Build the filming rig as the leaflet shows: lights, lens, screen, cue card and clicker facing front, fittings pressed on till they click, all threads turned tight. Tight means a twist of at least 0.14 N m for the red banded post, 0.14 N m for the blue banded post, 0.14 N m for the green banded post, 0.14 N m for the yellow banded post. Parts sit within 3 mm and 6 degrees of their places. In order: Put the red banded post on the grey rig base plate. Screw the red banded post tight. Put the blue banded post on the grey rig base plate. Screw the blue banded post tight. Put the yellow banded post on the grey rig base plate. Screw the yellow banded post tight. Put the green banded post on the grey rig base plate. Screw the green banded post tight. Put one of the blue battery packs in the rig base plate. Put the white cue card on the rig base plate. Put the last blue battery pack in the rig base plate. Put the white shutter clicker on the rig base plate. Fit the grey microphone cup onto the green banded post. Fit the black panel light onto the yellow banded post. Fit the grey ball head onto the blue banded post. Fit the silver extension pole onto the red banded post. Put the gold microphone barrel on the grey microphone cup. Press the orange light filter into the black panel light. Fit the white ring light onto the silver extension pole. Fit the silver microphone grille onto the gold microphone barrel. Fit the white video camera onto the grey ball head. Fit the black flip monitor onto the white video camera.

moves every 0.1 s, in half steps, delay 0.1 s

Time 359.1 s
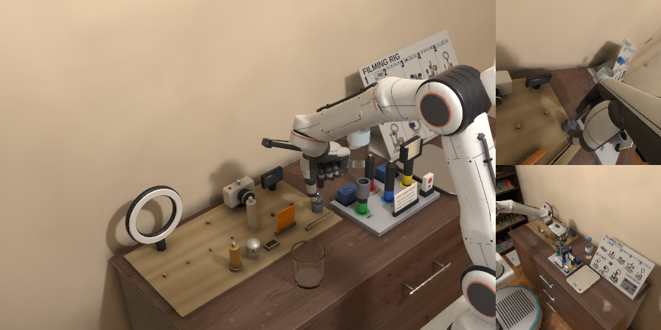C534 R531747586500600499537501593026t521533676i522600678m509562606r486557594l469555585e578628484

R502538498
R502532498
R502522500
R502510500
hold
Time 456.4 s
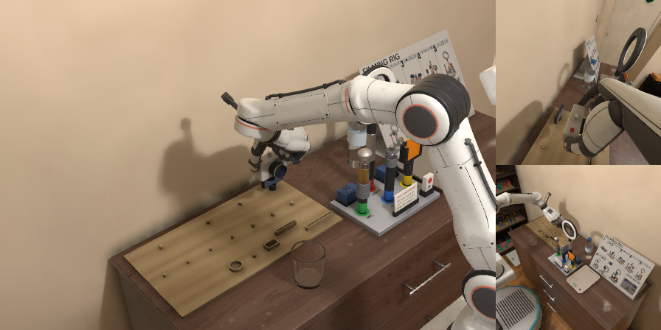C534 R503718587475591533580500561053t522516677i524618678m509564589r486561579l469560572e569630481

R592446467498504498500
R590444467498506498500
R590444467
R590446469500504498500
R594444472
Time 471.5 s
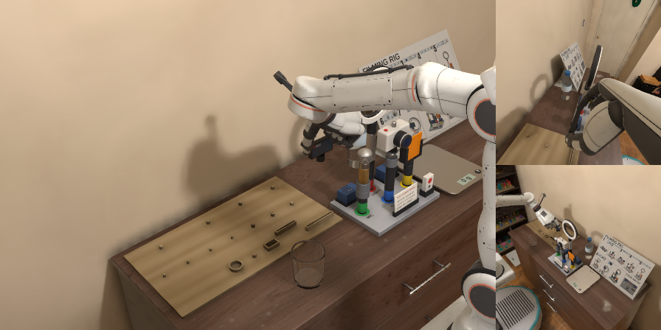C534 R535703578477591535582498557041t521525676i522611678m509564589r486561579l469560572e595620462

R591438507498498500500
R592438523
R591440535498496498500
R592442541500494498500
R592450543500496498500
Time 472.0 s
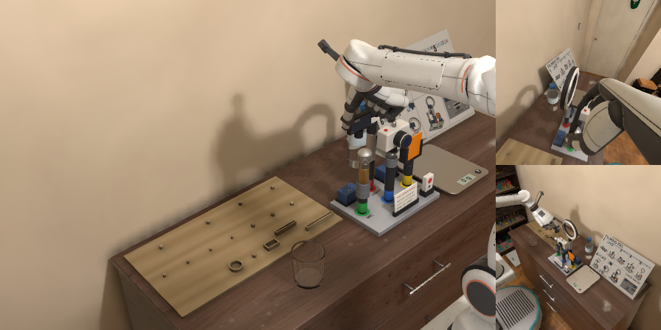C534 R558686579476591533581500559041t521525676i522611678m509564589r486561579l469560572e606620449

R588460541500496498500
R573484536
R554506528502498500500
R529522516
R510522505
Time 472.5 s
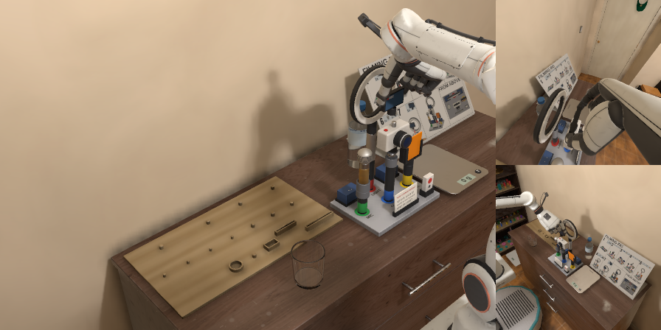C534 R579679589474592531578501563041t521525676i522611678m509564589r486561579l469560572e605620446

R500514500
hold
hold
hold
hold
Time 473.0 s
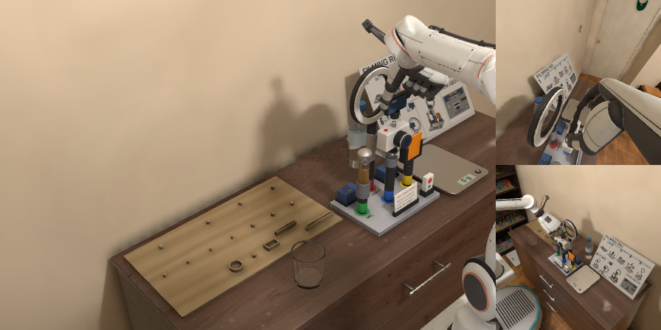C534 R580682590475591532578500562041t521525676i522611678m509564589r486561579l469560572e605620447

hold
R500500500
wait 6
R500504498
R500510498498500498500
R500510498
R500508500
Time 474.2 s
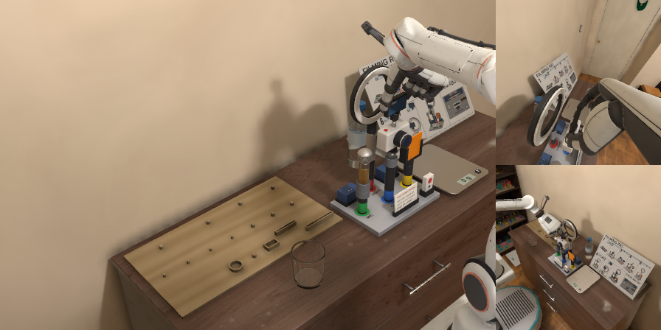C534 R580684590475592531578500562041t521525676i522611678m509564589r486561579l469560572e605620447

R500506498
R502506498
R502504500
R502504500
hold
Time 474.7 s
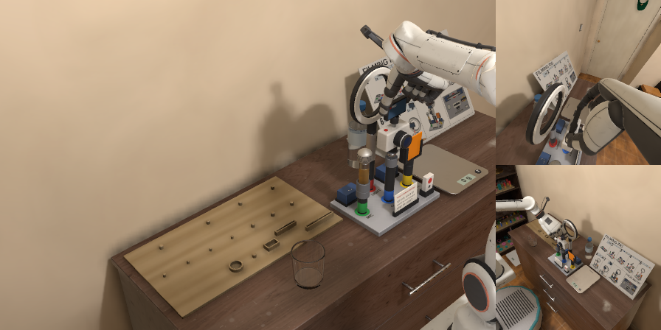C534 R580686590475592531578500562041t521525676i522611678m509564589r486561579l469560572e605620447

hold
hold
R500508500t504548486i506450486
R500516500t503546487i505452487
R500524498t503545487i505454487
R500522498t504543488
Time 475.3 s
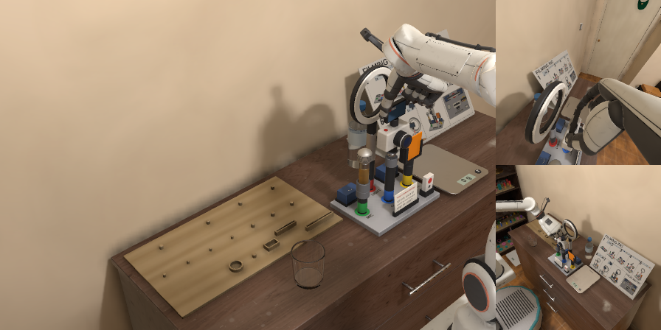C534 R580688590475592531578500562041t521525676i522611678m509564589r486561579l469560572e605620448

R502530498i505456488
R500536500t502542489
Rt502542489i504457489
R500534500
hold
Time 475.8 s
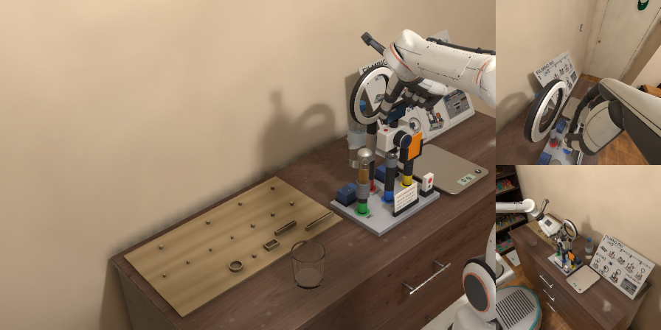C534 R580689589475591532578499563041t523525676i521610678m509564589r486561579l469560572e605620447

hold
R498524502
R498514502
R498506502
R498500502t501532493i502468493
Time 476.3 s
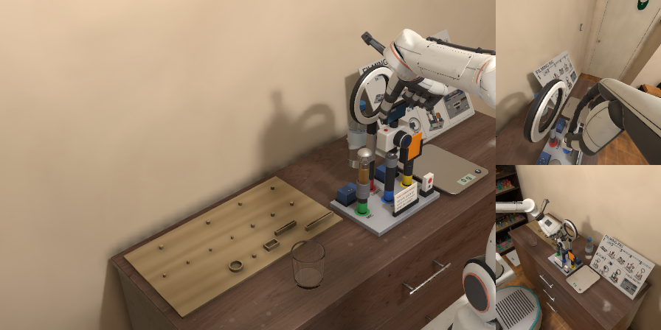C534 R580689589475591532578499563041t524525676i523610678m509564589r486561579l469560572e605620447

R500498500t501511499i501489499
Rt501500500i501500500
R500500500t501499500i501501500
Rt501499500i500502500
Rt501499500i500502500
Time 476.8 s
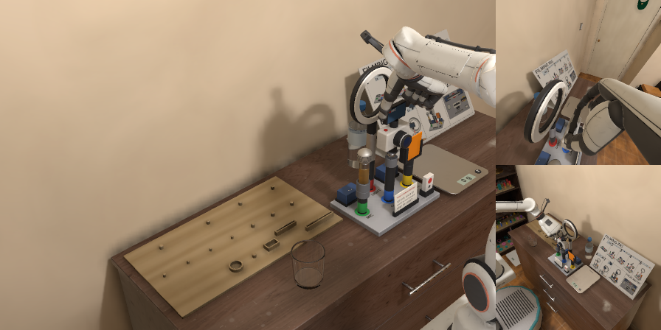C534 R580689589476592531578500562045t523522676i523613678m509564589r486561579l469560572e605620447

Rt501494500i500505500m500499503r500499502l500499502
Rt499491500i499508500m500499508r500496504
Rt498494500i499505500m500499508r500497509l501497507
Rt498498500i499500500m500500509r500499506l501498504
Rt499501500m500500508r500500504l501498508
Ri500498500m500499507r500500503
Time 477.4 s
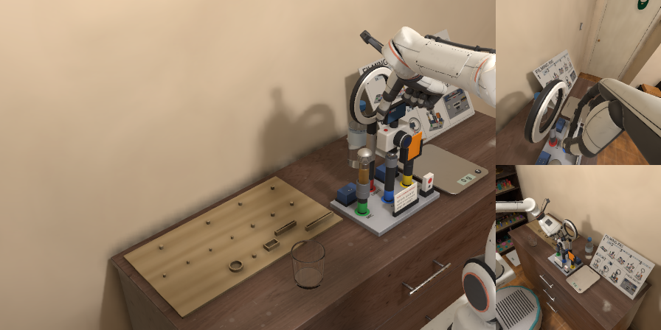C534 R580689590475592531578500562056t522514676i522620678m509563598r486557587l469557578e605620448

Rl501499506
Rr500500503
Rm500500501r500500503
R500498498r500500503
R500488498
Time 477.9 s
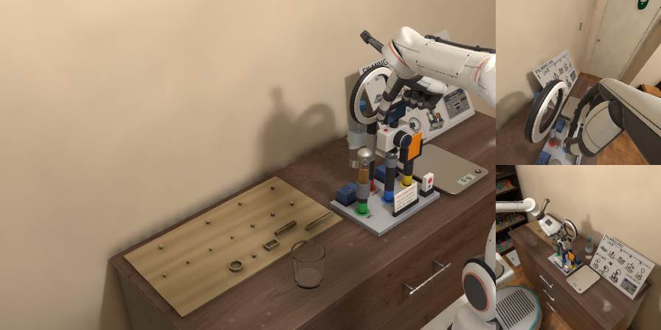C534 R580689589475592531578500562053t522515676i521618678m509562605r486557592l470555585e605620448

R500476500
R498458498
R493444491
R476440470
R456446451
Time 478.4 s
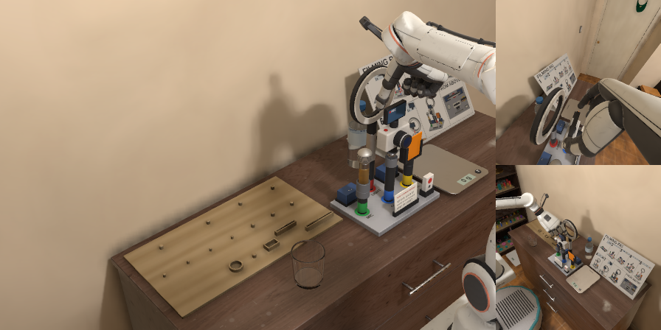C534 R579679588476592531578500562053t522515676i521618678m509562605r486557593l470555585e605620446

R443454436
R436462429t500497500i500502500
R434470427t500492500i500508500
R434474427t500491500i500509500
R434474427
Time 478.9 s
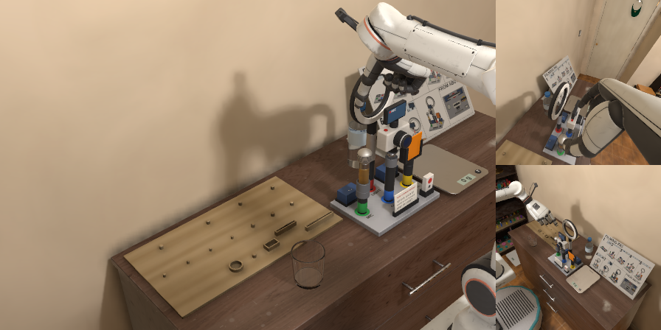C534 R562668570476592532579499562061t521510677i521623678m509562605r486557593l470555585e611621440

R434474427496498502500
R434478427
R434486429
R441498435
R450512446
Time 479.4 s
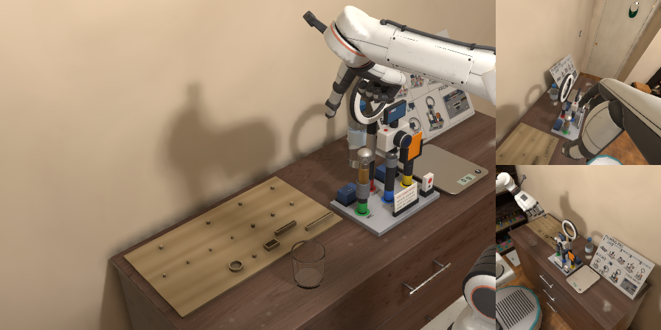C534 R545662551476592532578499562067t521506677i521627678m509562605r486557593l470555585e617621442

R469522466
R487524487
R498516498
R502506500
hold
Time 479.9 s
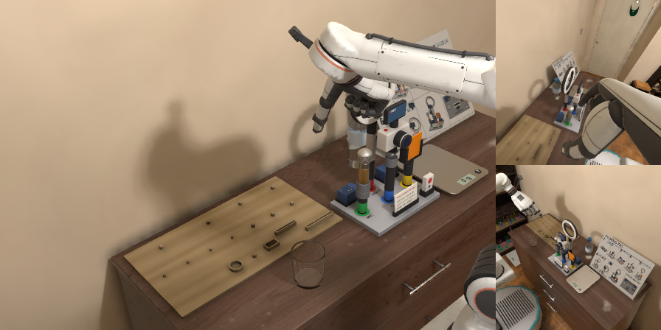C534 R539666545475592531578500562067t521506677i521627678m509562605r486557593l470555585e618621445

hold
hold
hold
hold
hold
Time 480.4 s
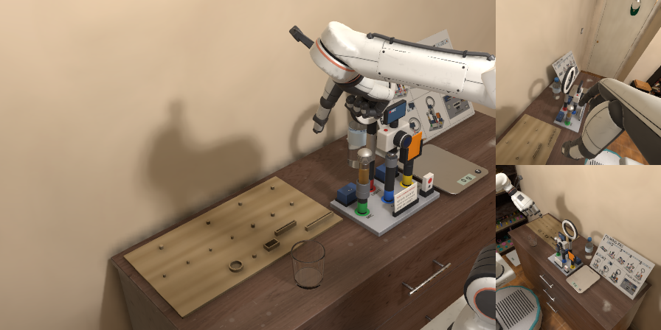C534 R539666545475592530578500563067t521506677i521627678m509562605r486557593l470555585e618621445

hold
hold
hold
hold
hold
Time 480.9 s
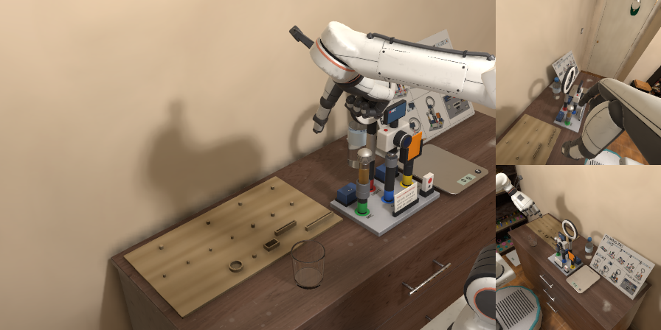C534 R539666545475592530578500563067t521506677i521627678m509562605r486557593l470555585e618621445

done
